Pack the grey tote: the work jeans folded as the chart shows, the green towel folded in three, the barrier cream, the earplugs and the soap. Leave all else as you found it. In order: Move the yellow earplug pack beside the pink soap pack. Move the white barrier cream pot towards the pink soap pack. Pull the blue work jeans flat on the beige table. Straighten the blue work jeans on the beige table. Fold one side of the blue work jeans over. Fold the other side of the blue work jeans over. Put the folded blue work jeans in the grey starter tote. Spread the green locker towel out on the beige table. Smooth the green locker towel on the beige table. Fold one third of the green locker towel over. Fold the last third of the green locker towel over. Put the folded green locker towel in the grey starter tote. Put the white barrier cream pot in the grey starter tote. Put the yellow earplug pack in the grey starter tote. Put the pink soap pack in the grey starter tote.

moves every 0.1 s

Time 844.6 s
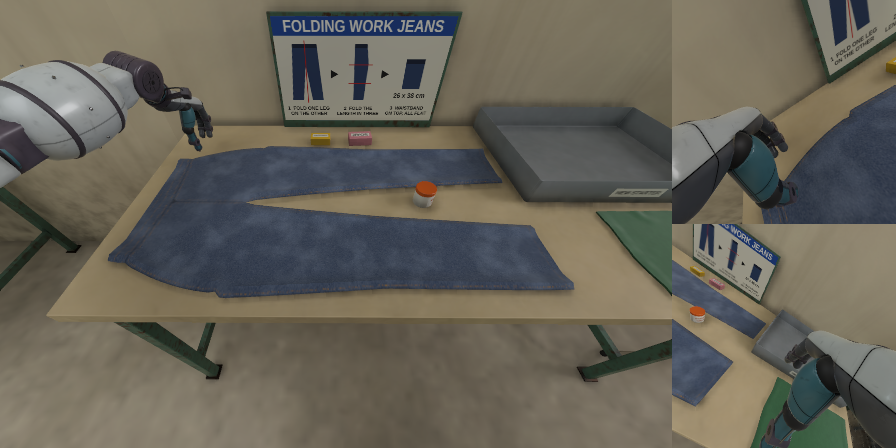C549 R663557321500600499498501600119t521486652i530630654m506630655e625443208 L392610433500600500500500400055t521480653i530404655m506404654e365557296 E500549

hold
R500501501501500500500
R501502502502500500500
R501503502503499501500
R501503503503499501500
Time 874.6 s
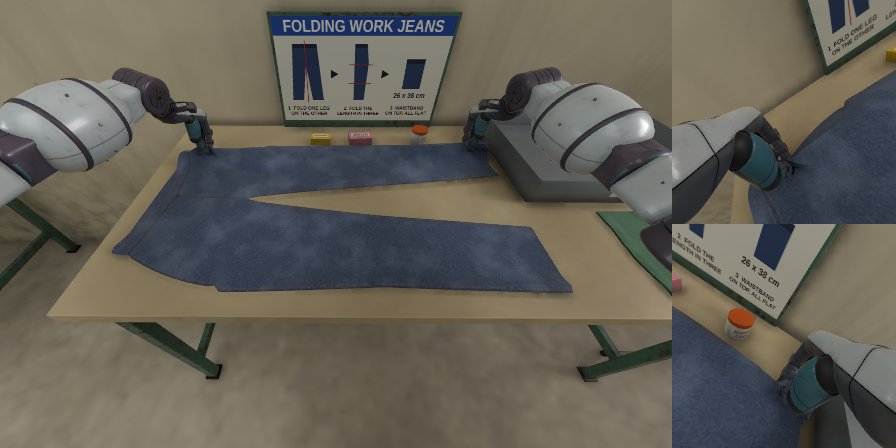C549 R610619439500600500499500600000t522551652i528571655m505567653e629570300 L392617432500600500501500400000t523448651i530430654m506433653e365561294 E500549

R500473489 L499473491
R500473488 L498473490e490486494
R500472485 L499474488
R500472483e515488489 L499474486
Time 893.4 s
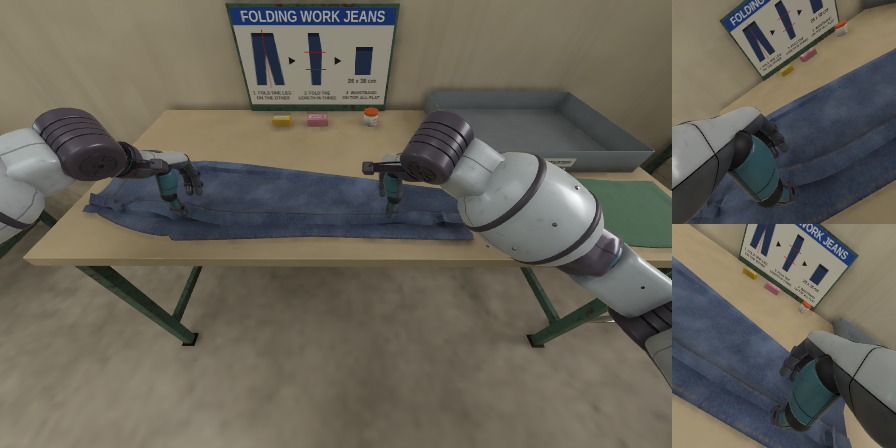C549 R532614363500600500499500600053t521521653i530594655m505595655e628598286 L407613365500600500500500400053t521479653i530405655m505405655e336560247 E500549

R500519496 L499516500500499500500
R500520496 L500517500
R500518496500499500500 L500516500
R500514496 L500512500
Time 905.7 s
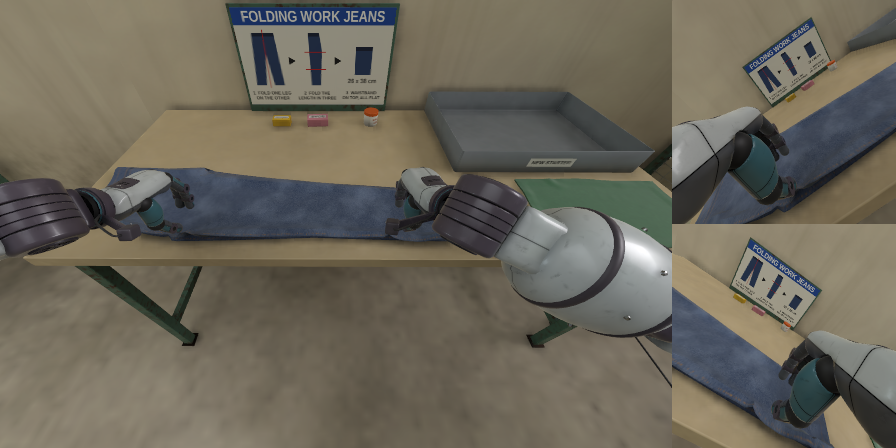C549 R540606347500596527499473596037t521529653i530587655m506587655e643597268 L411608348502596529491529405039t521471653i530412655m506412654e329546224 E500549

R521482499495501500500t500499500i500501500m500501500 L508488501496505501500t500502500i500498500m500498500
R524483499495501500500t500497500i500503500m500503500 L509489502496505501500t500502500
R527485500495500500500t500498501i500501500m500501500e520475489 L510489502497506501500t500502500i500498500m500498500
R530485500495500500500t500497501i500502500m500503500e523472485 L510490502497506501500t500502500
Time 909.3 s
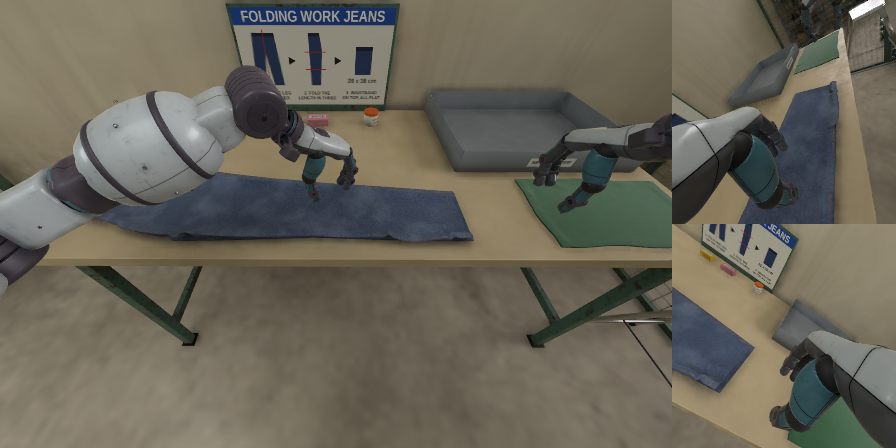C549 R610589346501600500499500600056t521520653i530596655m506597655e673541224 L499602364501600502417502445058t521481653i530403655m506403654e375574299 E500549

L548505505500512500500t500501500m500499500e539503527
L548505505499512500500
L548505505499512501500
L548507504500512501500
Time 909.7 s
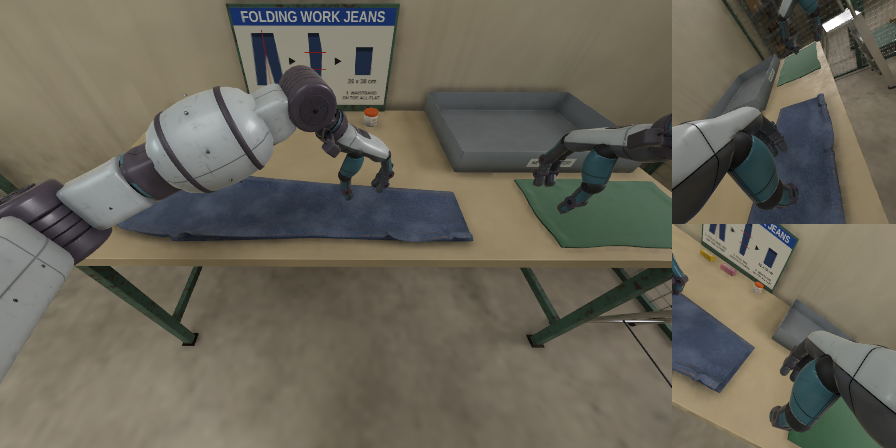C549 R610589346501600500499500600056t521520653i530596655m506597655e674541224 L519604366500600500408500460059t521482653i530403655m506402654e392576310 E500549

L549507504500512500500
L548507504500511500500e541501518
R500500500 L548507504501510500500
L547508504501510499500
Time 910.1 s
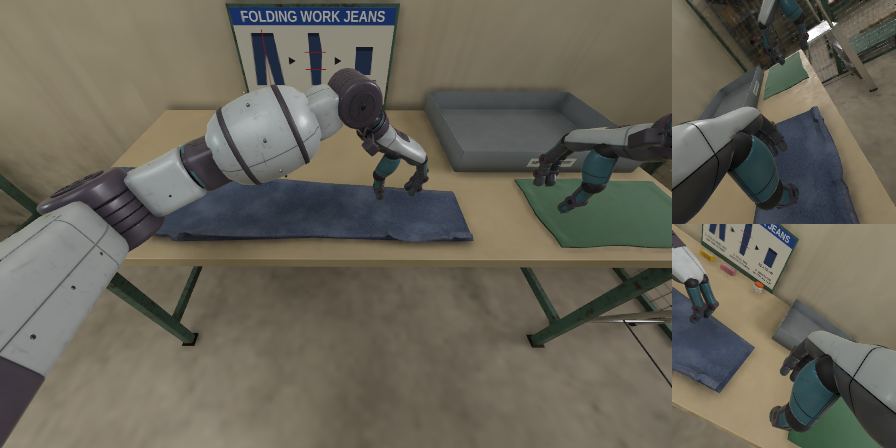C549 R610589346501600500499500600056t521520653i530596655m506597655e674541224 L539607368499600500403499476059t521482653i530403655m506402654e410576318 E500549

L548510503500511499500
L547511503500511500500
L547511502501510500500
L543510502501509500500e542499507
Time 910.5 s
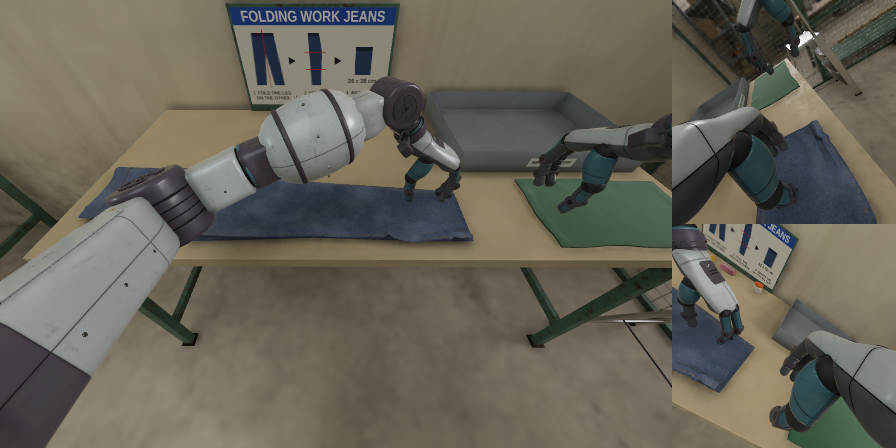C549 R610589346501600500499500600056t521520653i530596655m506597655e673541224 L558611369499600500400499491059t521482653i530403655m506402654e430578323 E500549

L537509502501508499500e537498505
L528507502501506499500
L519504501501504499500
L510502500
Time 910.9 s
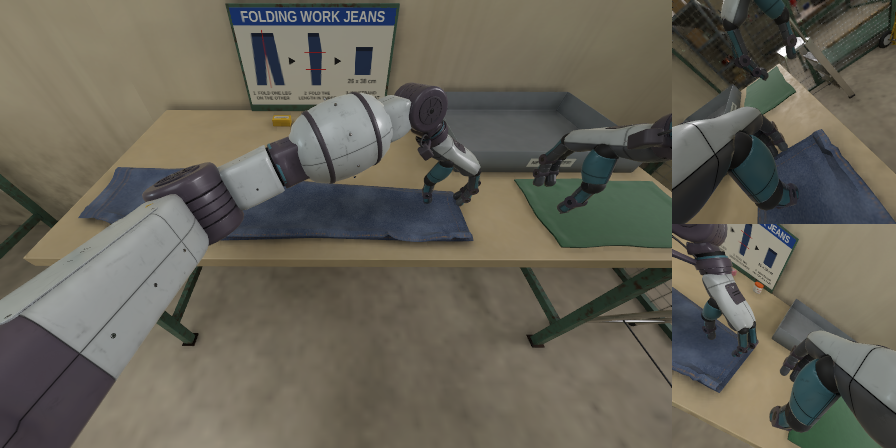C549 R610589346501600500499500600056t521520653i530596655m506597655e673541224 L569614370500600500400500499059t521482653i530403655m506402654e443577324 E500549

L503500500500501500500
hold
hold
L500506500
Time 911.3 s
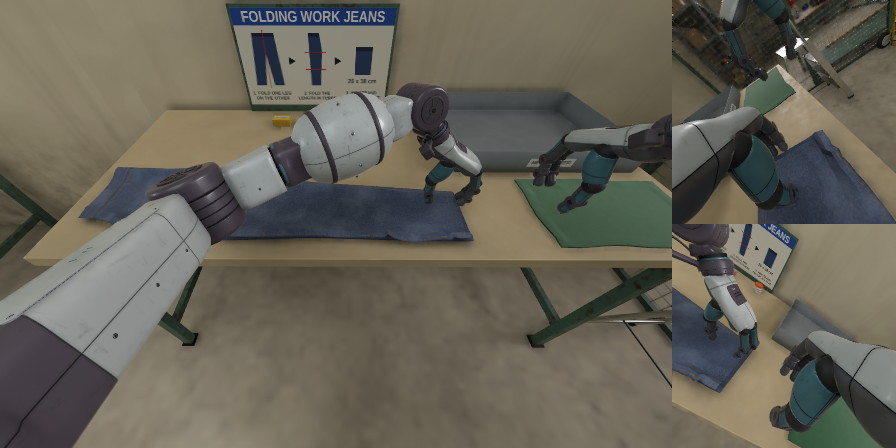C549 R610589346501600500499500600056t521520653i530596655m506597655e674541224 L569614370500600500400500500059t521482653i530403655m506402654e444577325 E500549

L500512499
L500515498500499500500
L499514499
L499515499
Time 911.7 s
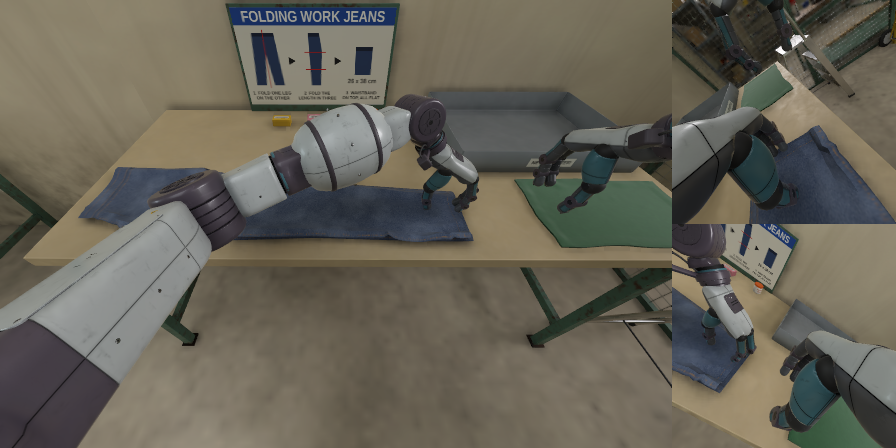C549 R610589346501600500499500600056t521520653i530596655m506597655e674541224 L569619370500600500400500499059t521482653i530403655m506402654e443580323 E500549

L499514499500500499500
L500509499
hold
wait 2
L500501500
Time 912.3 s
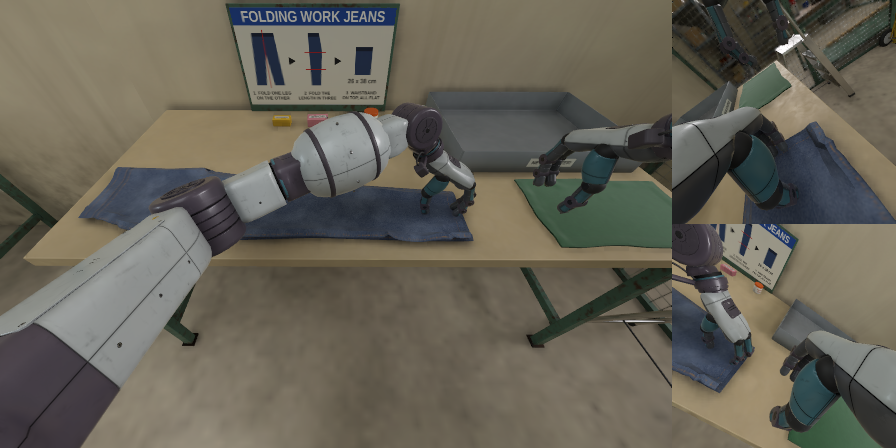C549 R610589346501600500499500600056t521520653i530596655m506597655e673541224 L569623369501600500400501499059t521482653i530403655m506402654e443583322 E500549

L500503500
L500504500
L500504500
L500504500
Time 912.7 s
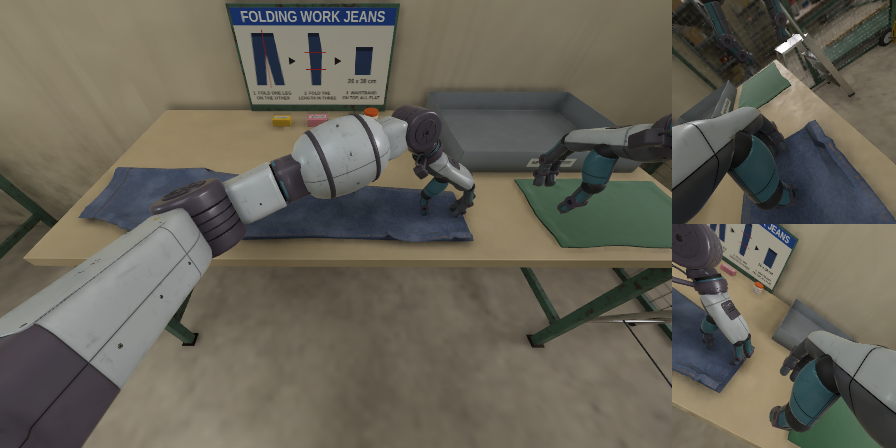C549 R610589346501600500499500600056t521520653i530596655m506597655e674541224 L569624369501600500400501499059t521482653i530403655m506402654e443583322 E500549

L500504500
L500505500t500500501
Li500499500
hold
hold
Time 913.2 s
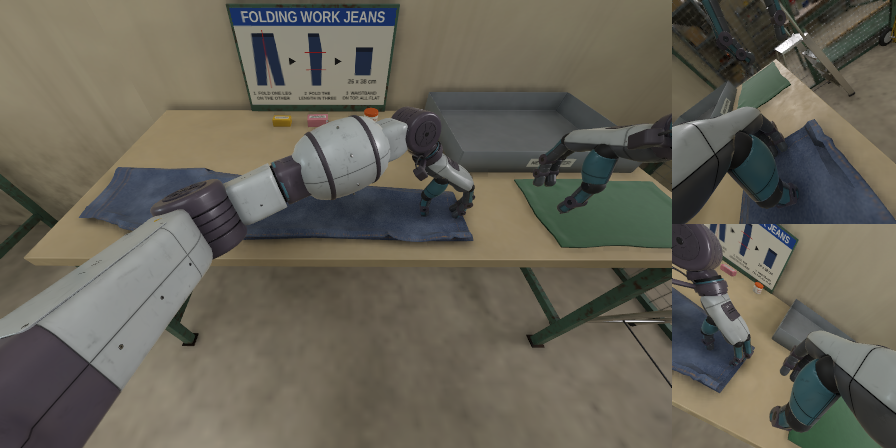C549 R610589346501600500499500600056t521520653i530596655m506597655e674541224 L569625370501600500400501499059t521482653i530402655m506402654e443584322 E500549

Lt501501500
hold
hold
Lm500499501
Li500499500
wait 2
L499504500t500499500i500501500m500501500
L498505500t500493499i500505499m500503499
L497504500t501483498i500511499m500506499
L497504500t502472495i500518497m500510498
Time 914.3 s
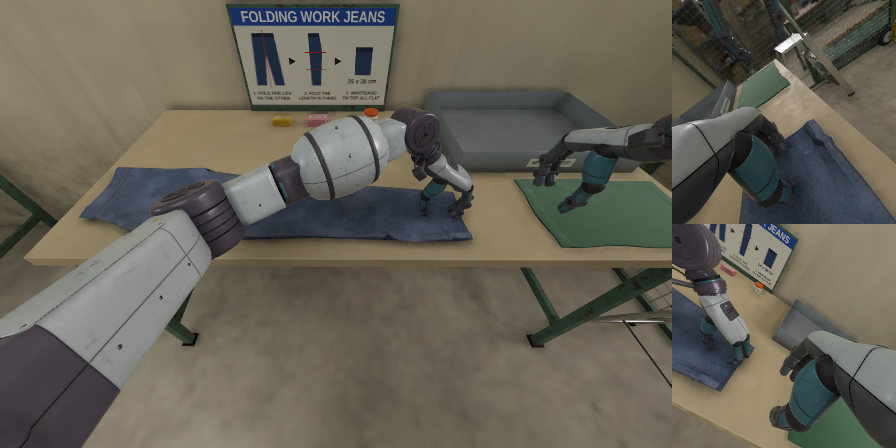C549 R610589346501600500499500600056t521520653i530596655m506597655e674541224 L569625369501600500400501499046t521473652i530409654m506406654e443584322 E500549

L497504500t503468492i500520496m500512497
L498504500t502477494i500515497m500511498
L497503500t501491498i500507499
L497502500t500503502i500500501m500503501
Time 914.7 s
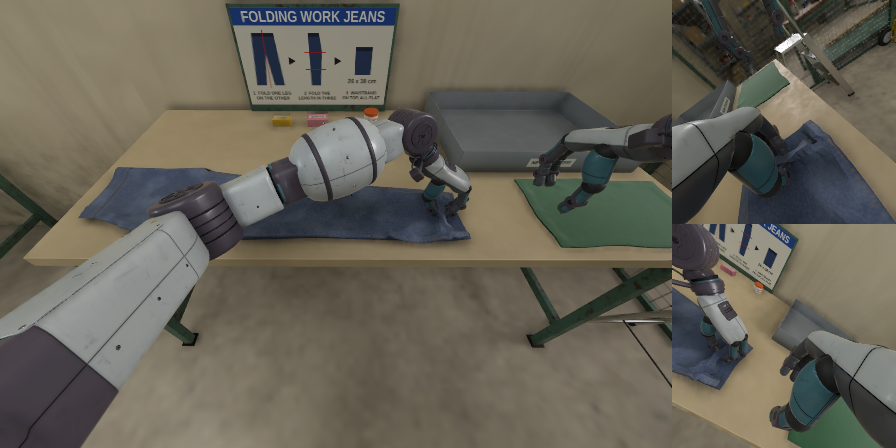C549 R610589346501600500499500600056t521520653i530596655m506597655e673541224 L567626369501600500400501499010t523451648i530424651m506418651e442584322 E500549

L497503500t500505503m500501502
L497504500t499511504i500495502m500498502
L497504501t499514504i500493503m500498502
L496505501t499514503i500493502
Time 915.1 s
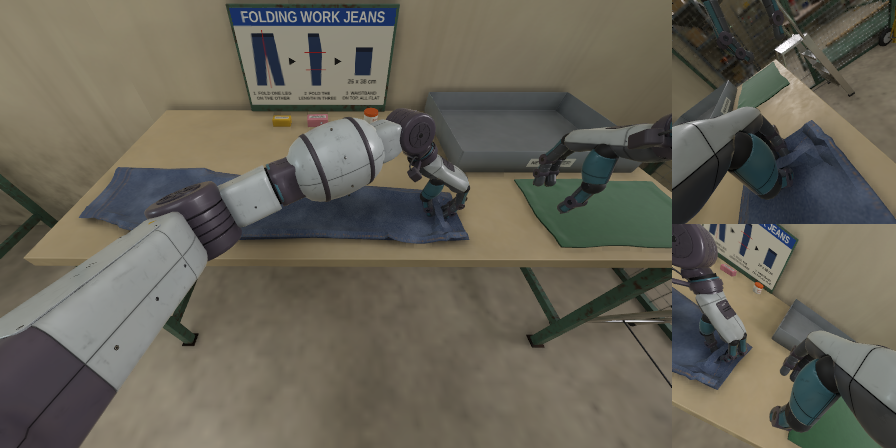C549 R610589346501600500499500600056t521520653i530596655m506597655e674541224 L567626369501600501400501499018t523457651i530421653m506416653e441585322 E500549

L496505500t499512503i500495502m500501502
L496505500t499510502
Lt499503501i500500501m500503500
L496506501t500498500i500501500m500502499
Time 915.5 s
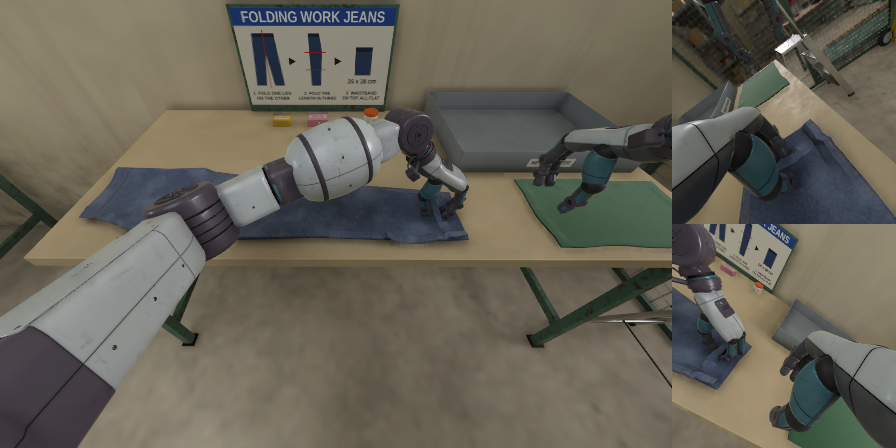C549 R610589346501600500499500600056t521520653i530596655m506597655e674541224 L566625369501600501400501499026t522464652i530419655m506416655e440585322 E500549

L495505501t501488498i500507498m500505498
Lt502479494i500513496m500507497
L496504500t503472490i500518494m500510497
L497504500t502477491i500516495m500509498
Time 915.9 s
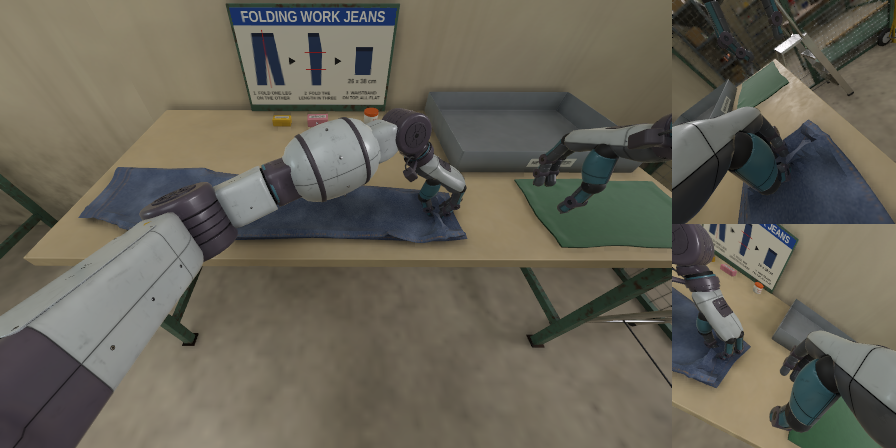C549 R610589346501600500499500600056t521520653i530596655m506597655e674541224 L564626369501600500400501499001t523446648i530426652m506424652e439585321 E500549

L496503500
L496504500i499516495m501505499
Lt503485494i499517494m501506498
L497504501t503484494i499518494m500507498
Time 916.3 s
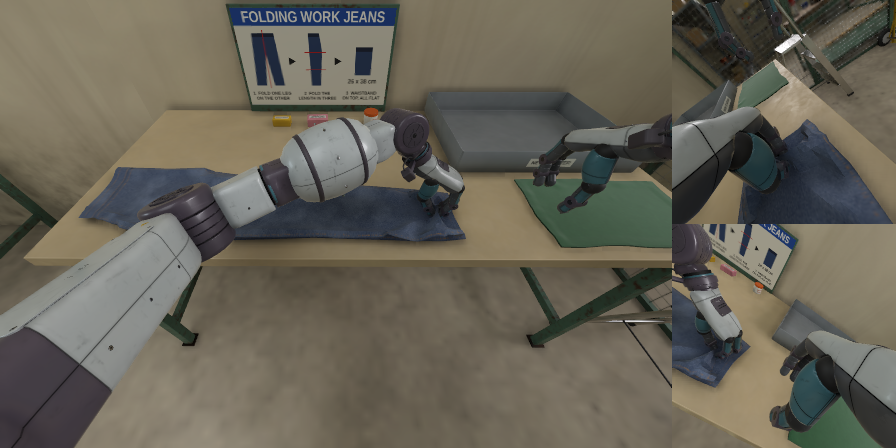C549 R610589346501600500499500600056t521520653i530596655m506597655e674541224 L564626369501600500400501499000t522444648i529426653m506427652e438585321 E500549

L496505501t503483493
L496505501i500519493m500507498
Lt503482493i500520493m501507498
L498505501t503482492
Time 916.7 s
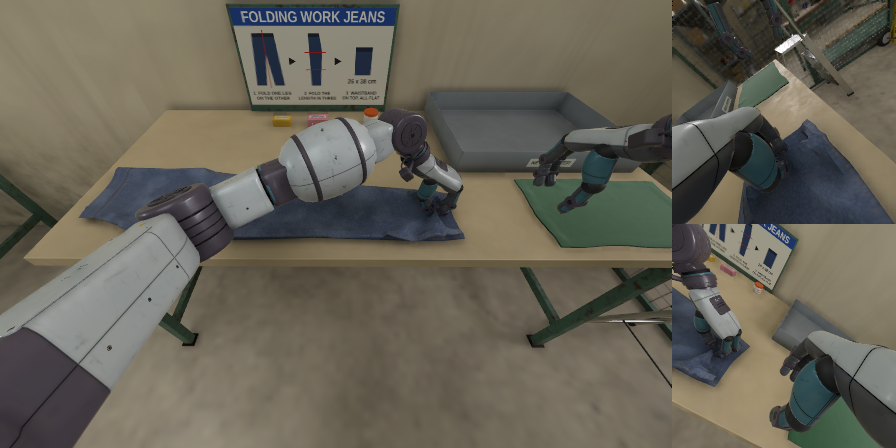C549 R610589346501600500499500600056t521520653i530596655m506597655e674541224 L563625369502600500400502499000t522444649i530426654m506428653e437585321 E500549

L498505500i500521492m500508497
L498505500t503481492
hold
Li498521492
L499504500t502480491i498522492m501508497
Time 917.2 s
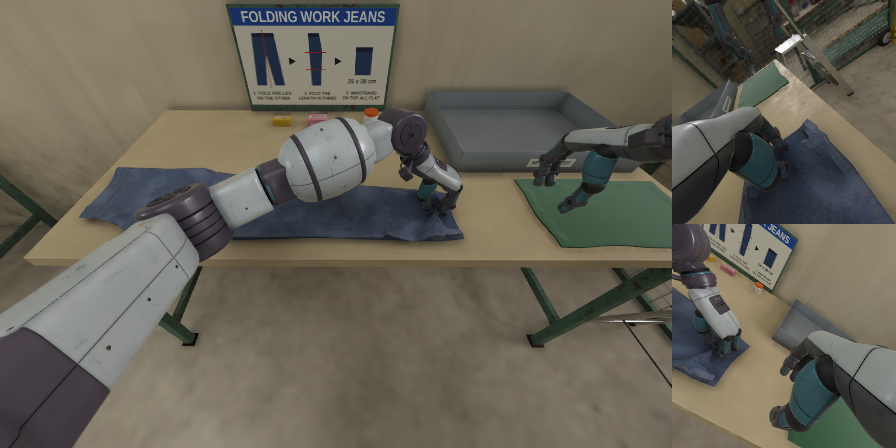C549 R610589346501600500499500600056t521520653i530596655m506597655e674541224 L563625369501600500400501499000t523444649i531426654m505429653e437585321 E500549

hold
Li500523491
hold
Lm500508497
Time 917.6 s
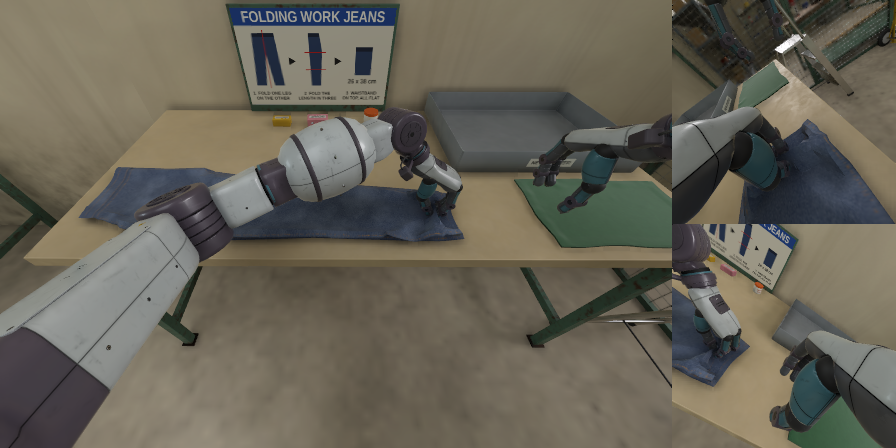C549 R610589346501600500499500600056t521520653i530596655m506597655e674541224 L563625369501600500400501499000t523444649i531426655m506430653e437585321 E500549

hold
L499505500500500501500t502479491
hold
L499503499t502478490
L499500499i498523491m501508496
L498496500
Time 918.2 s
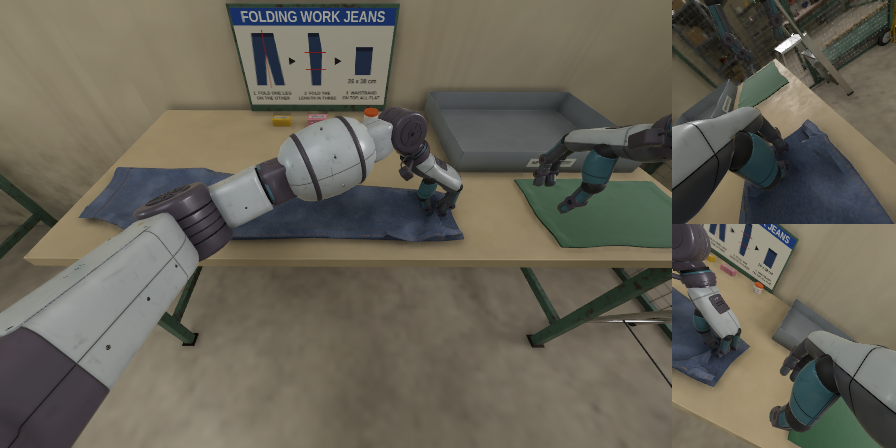C549 R610589346501600500499500600056t521520653i530596655m506597655e674541224 L562625369501600500400501499000t523444650i532426655m505431653e437585321 E500549

L498491500500500501500
L498487500
L498484500i497524491
L497484500499500501500
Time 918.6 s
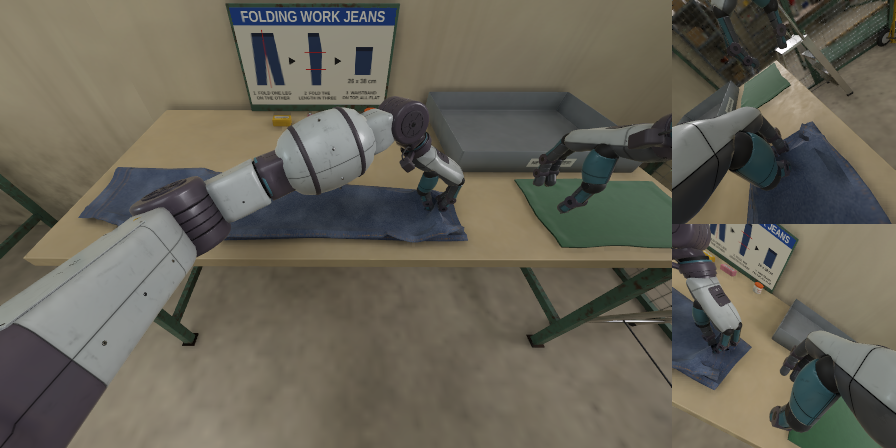C549 R610589346501600500499500600056t521520653i530596655m506597655e673541224 L561619369500600500400500499000t523444650i531427655m506432653e436583322 E500549

L498486500i497524490
L498489500t503477490m501508497
L499492500
L499495501
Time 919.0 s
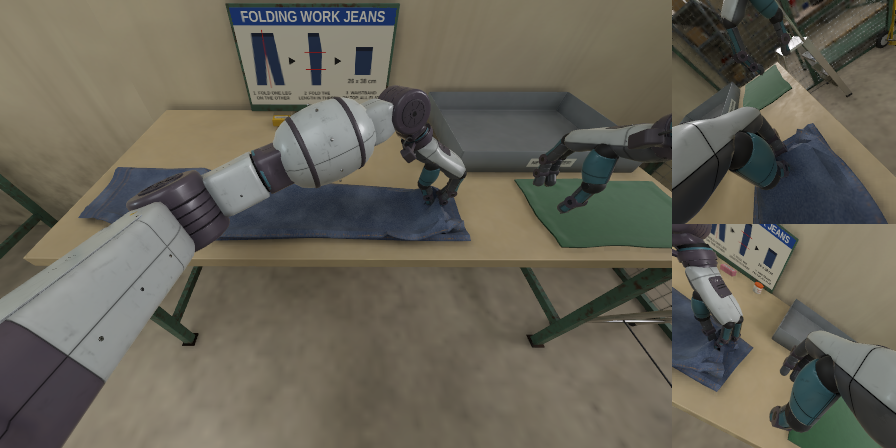C549 R610589346501600500499500600056t521520653i530596655m506597655e673541224 L560615369499600500400499499000t521444650i528426655m506432653e436580323 E500549

L500497500t504476489i501525490
L500499500
hold
Lm501509496
Lt504476489
hold
L500502500
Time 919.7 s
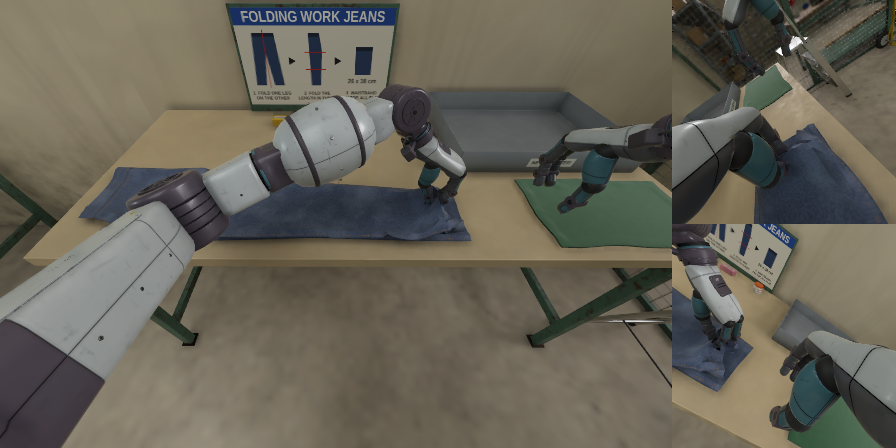C549 R610589346501600500499500600056t521520653i530596655m506597655e674541224 L560615369499600500400499499000t521444650i528426656m506431653e436580323 E500549

L500505500
L500508500
L501508500
L501508500
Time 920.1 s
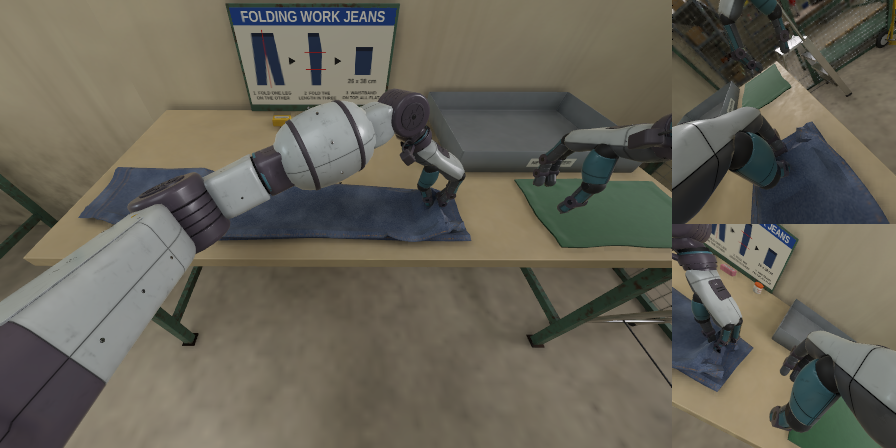C549 R610589346501600500499500600056t521520653i530596655m506597655e673541224 L560617369499600499400499499000t521444650i528426656m506431653e436581322 E500549

L501508500501501500500
L501508500
L501507500
L501507500
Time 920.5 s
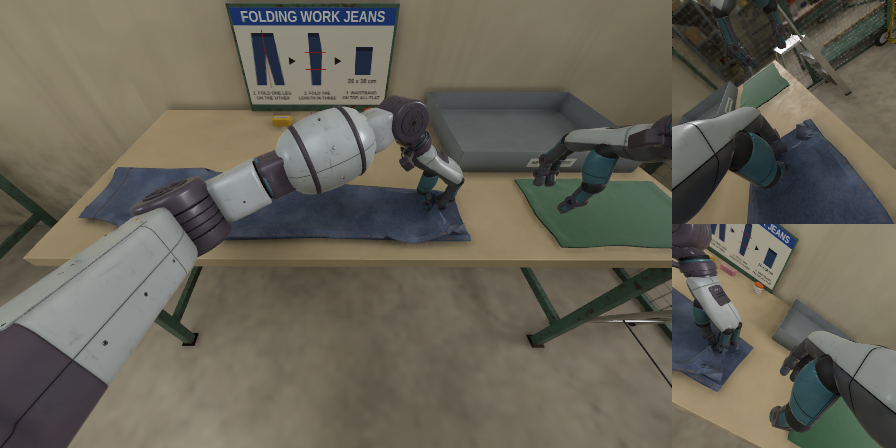C549 R610589346501600500499500600056t521520653i530596655m506597655e673541224 L561620369499600500400499499000t521444650i528426656m506431653e436583322 E500549

L501507500
L501506500
L502505500e500499501
L502504500
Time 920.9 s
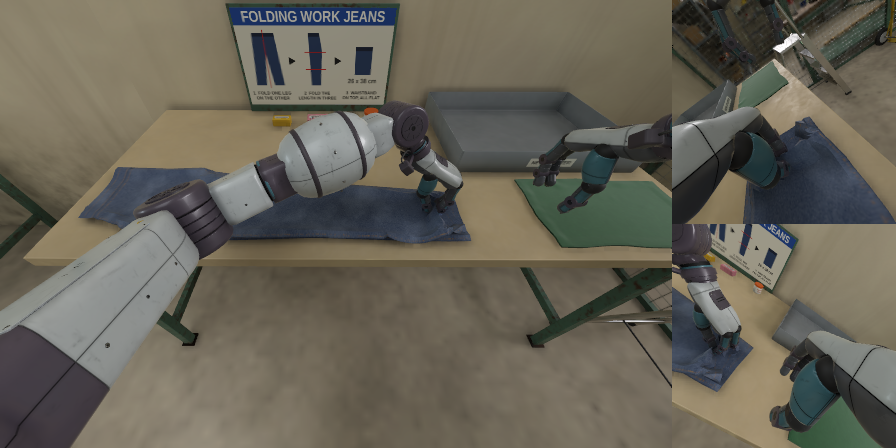C549 R610589346501600500499500600056t521520653i530596655m506597655e674541224 L562623369499600500400499500000t521444650i528426656m506431653e437584322 E500549

L502503500
L502502500
L502503500
L502503500t504479490i501524490m500508496
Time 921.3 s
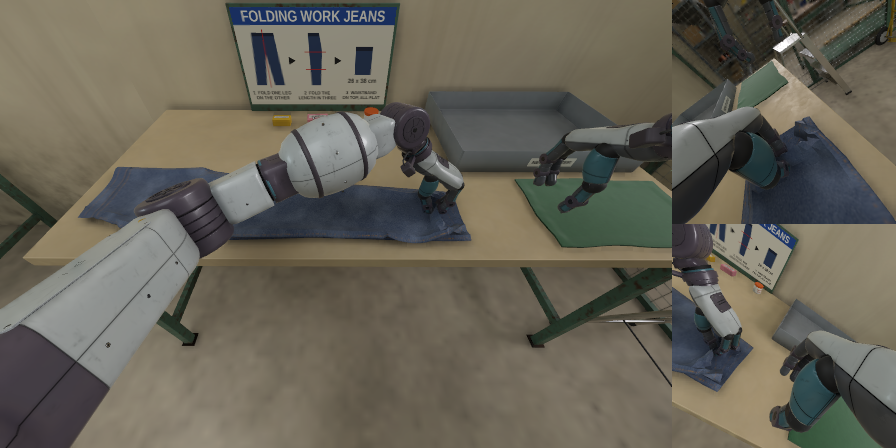C549 R610589346501600500499500600056t521520653i530596655m506597655e674541224 L562623369499600500400499500000t521444650i528426656m506431653e437583322 E500549

L502502500t502491496i501515494m500504498
L503501500t500507502i500504498m500498501
L504500500t499516503i499497499m500492501
L505501500t499514503i499500499m500495501
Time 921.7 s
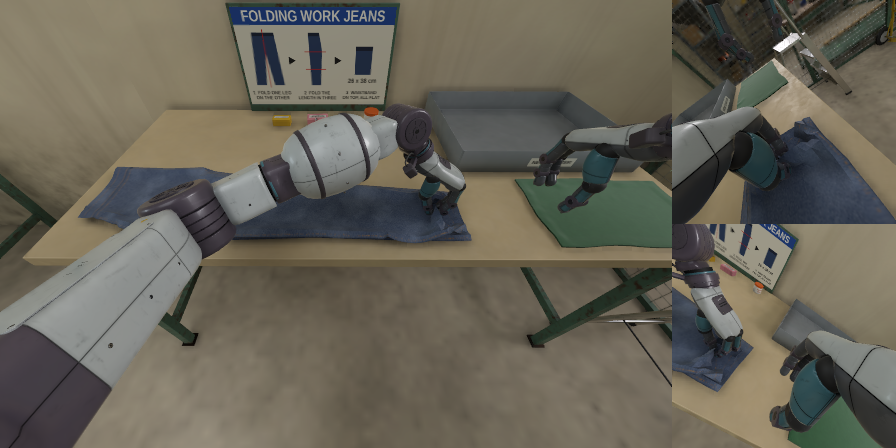C549 R610589346501600500499500600056t521520653i530596655m506597655e674541224 L564624369499600500400499500002t521451652i530428654m506429654e439584322 E500549

L505501500t500514502i500495500m500493501
L505501500t500504500i500499500m500498500
L506500500t500505500i500495500m500494500
L507500500t500502500i500497500m500498500
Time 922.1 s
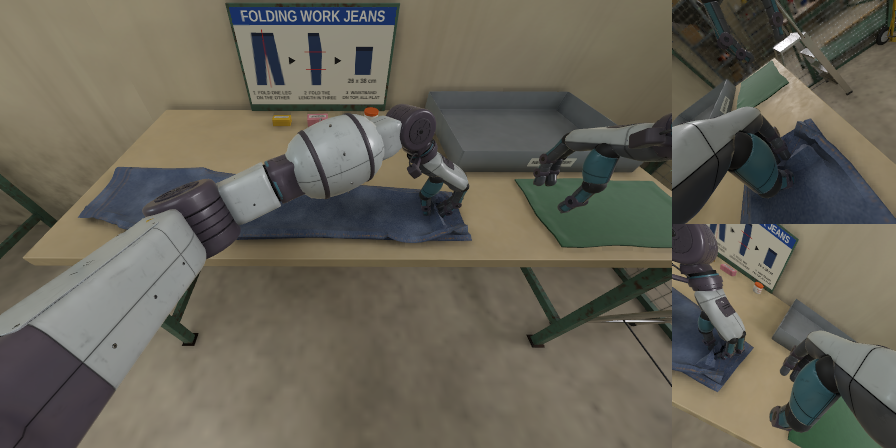C549 R610589346501600500499500600056t521520653i530596655m506597655e674541224 L566624369499600500400499499018t521462653i530424654m506423654e441584322 E500549

L507500500t500506500i500494500m500495500
L507500500t500504500i500497500m500498500
L507500500t500507500i500494501m500495500
L506500500t500509499i500493500m500493500
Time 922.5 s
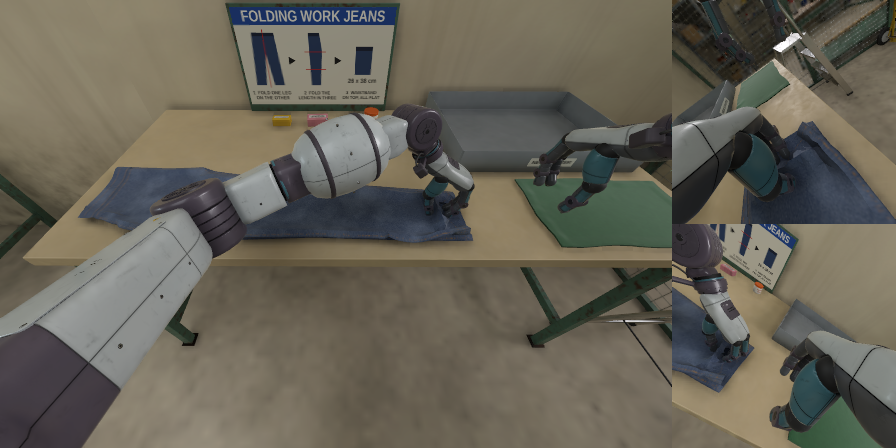C549 R610589346501600500499500600056t521520653i530596655m506597655e674541224 L568624369499600500400499500027t521467653i530420654m506419654e443583322 E500549

Lt500512499i500490500m500490500
Lt500511500i500487500m500489500
Lt500509500i500484500m500489500
Lt500505501i500486500
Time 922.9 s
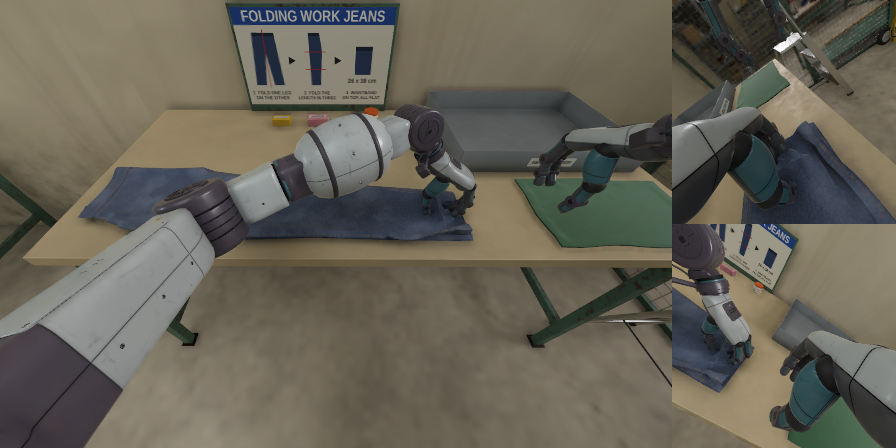C549 R610589346501600500499500600056t521520653i530596655m506597655e674541224 L570624369499600500400499499055t521480653i530405654m506406654e444583322 E500549

Lt500502500i500490499
Li500495500
Li500501500
Li500505501
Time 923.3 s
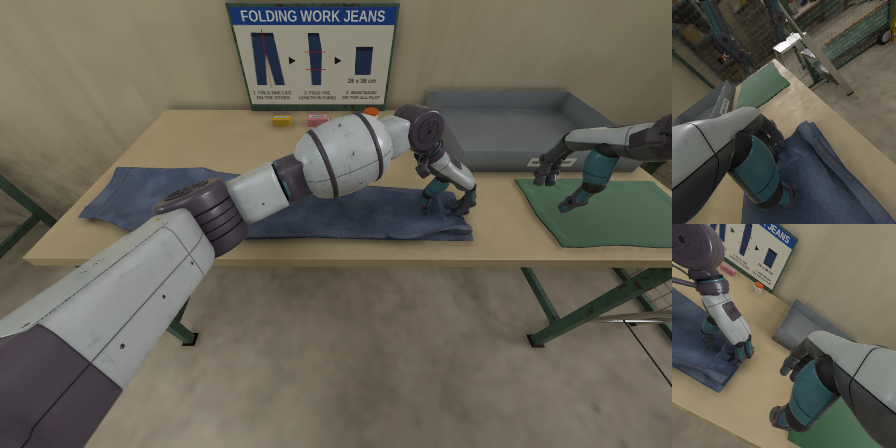C549 R610589346501600500499500600056t521520653i530596655m506597655e674541224 L570624369499600500400499499063t521482653i530396654m505402654e444583322 E500549

Lt500498500i500501500
Lt501494500i500502500m500502500
Lt501491500i500503500m500503500
L500499500t501493500i500504500
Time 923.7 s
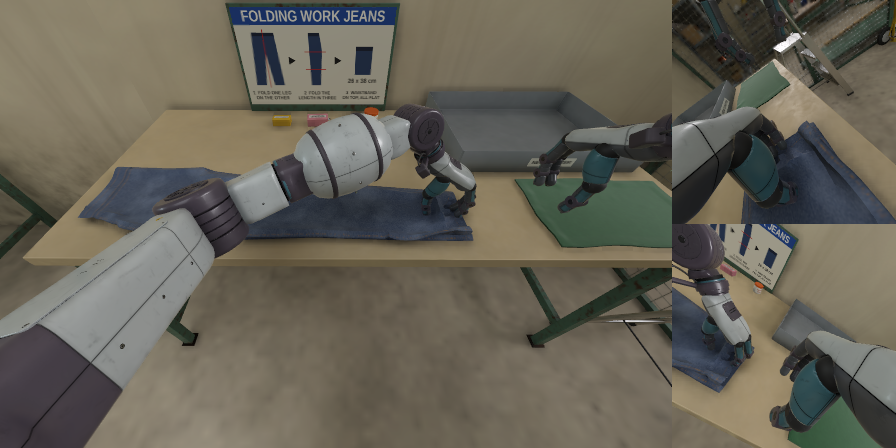C549 R610589346501600500499500600056t521520653i530596655m506597655e674541224 L570624369499600500400499499056t522478653i530399654m506403654e444583322 E500549

L500495500500500499500t500499500i500502500m501500500
L500491500t499508500i500499500m500496500
L501489500t499510500m500495500
L502490500t500506500i500499500m500498500
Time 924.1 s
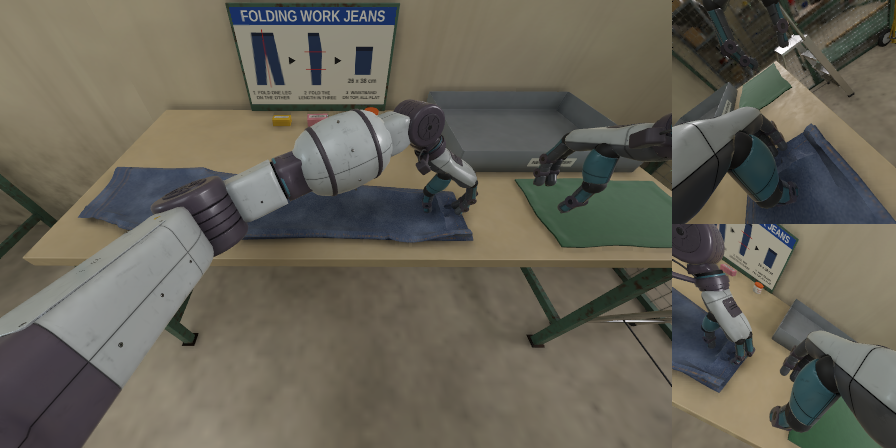C549 R610589346501600500499500600056t521520653i530596655m506597655e674541224 L570621369500600500400500499060t521481653i530401654m506401654e444582323 E500549

L504493500t500504500i500498500m500498500
L507496500499500501500m500498500
L512498500499500502500
L515500500500500502500
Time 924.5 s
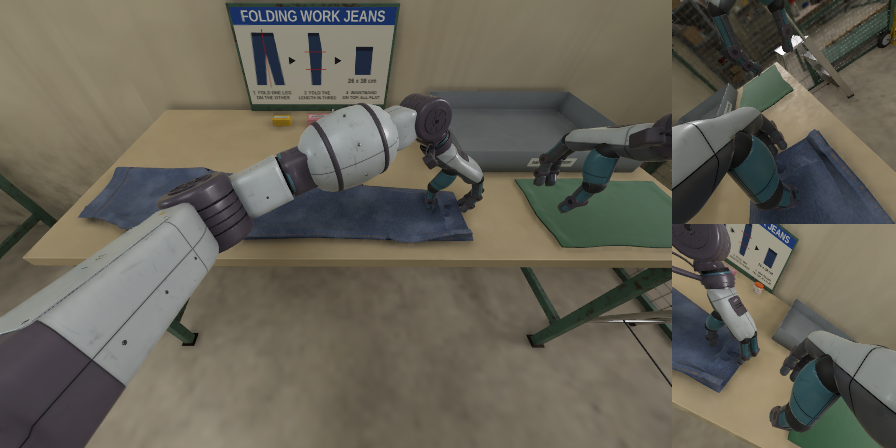C549 R610589346501600500499500600056t521520653i530596655m506597655e674541224 L573619369499600499400499499065t521484653i530399654m506399654e448581323 E500549

L514501500501500502500
L510503499
L506506500e505498500
L503508500
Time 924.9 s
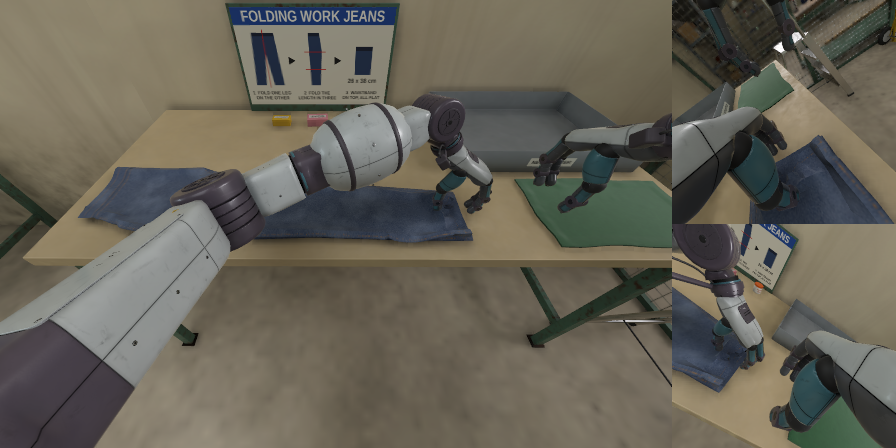C549 R610589346501600500499500600056t521520653i530596655m506597655e673541224 L577620369497600500400497499066t521485653i530399654m506399654e452580324 E500549

L501507501500500500500
L501506499
hold
L500500500
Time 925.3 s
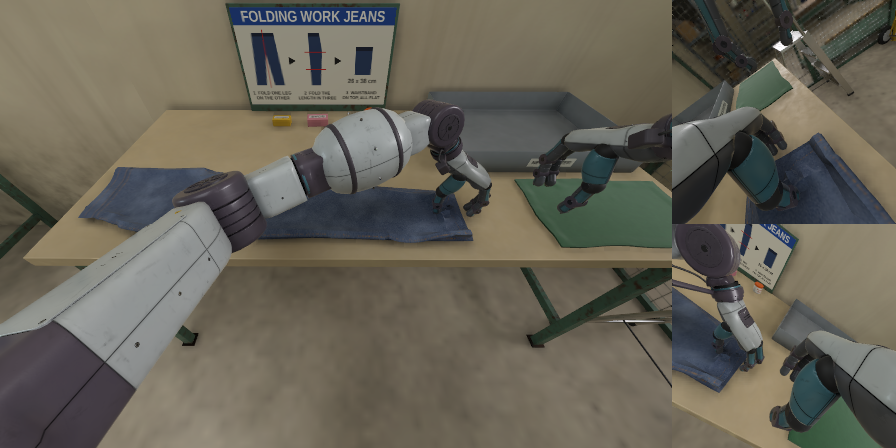C549 R610589346501600500499500600056t521520653i530596655m506597655e673541224 L577623369497600500400497499066t521485653i530399654m506399654e453580323 E500549

hold
hold
hold
L500501500
L500503500
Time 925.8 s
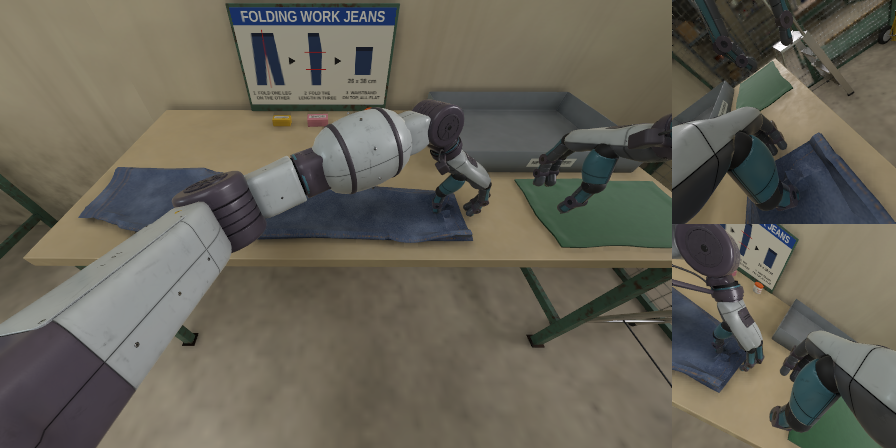C549 R610589346501600500499500600056t521520653i530596655m506597655e673541224 L577623369497600500400497499066t521485653i530399654m506399654e453580323 E500549

L500505500
L500506500
L500505500
L500505500
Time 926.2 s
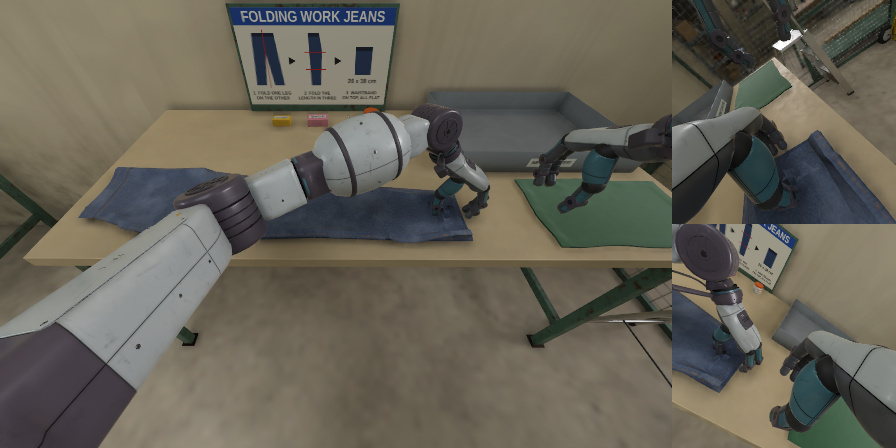C549 R610589346501600500499500600056t521520653i530596655m506597655e674541224 L577625369497600500400497500066t521485653i530399654m506399654e453581323 E500549

L500505500
L500506500t500501500
L499506500
L499506500
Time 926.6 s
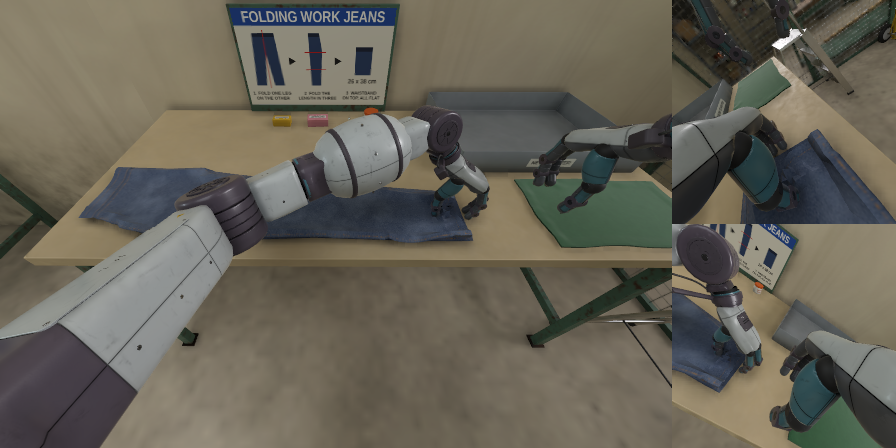C549 R610589346501600500499500600056t521520653i530596655m506597655e674541224 L577626369497600500400497500066t520485653i530399654m506399654e453582323 E500549

Lt501500501
hold
Lt502501501
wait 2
Lt501500500i500501500
L497505501t501495500i500504500m500502500
L496505501t501487499i500509500m500504500
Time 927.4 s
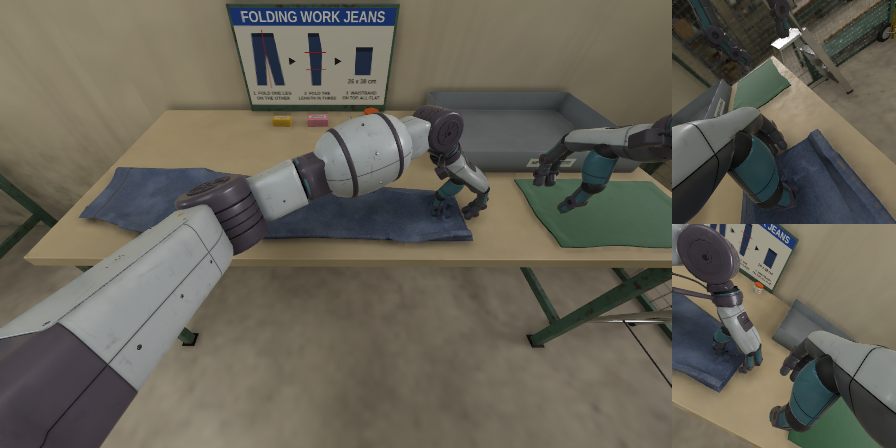C549 R610589346501600500499500600056t521520653i530596655m506597655e674541224 L577626369496600500400496500064t521484653i530400654m506399654e453582323 E500549

L496505501t502475496i500516498m500509498
L497505500t503465492i500522496m500513497
L498505500t503471494m500512498
L499505500t502484497i500510499m500509500
